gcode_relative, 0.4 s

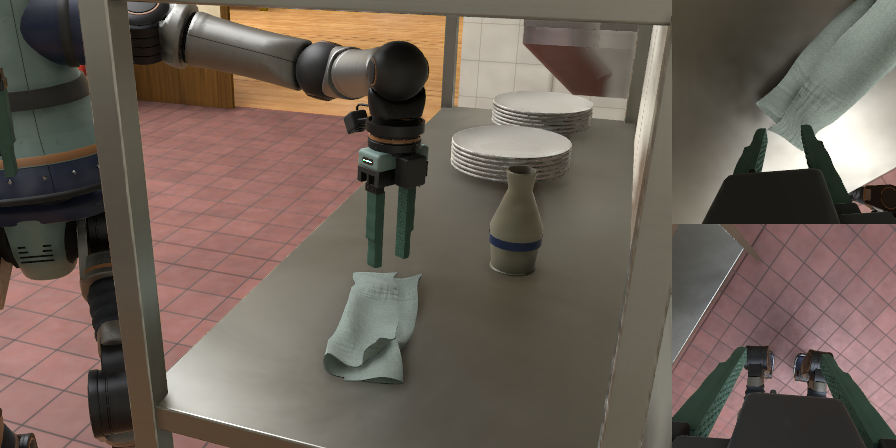R 408 43 173, 0 0 -100, 0 -100 0, 80. L 444 525 39, 1 -2 -100, 45 -89 3, 36. Camera 1262 288 432, -90 19 -38, 20 98 0

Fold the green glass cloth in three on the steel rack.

T2 G91 G1 X1.6 Y3.4 Z0.2 A0.2 B0.4 C-14.8 S36.2
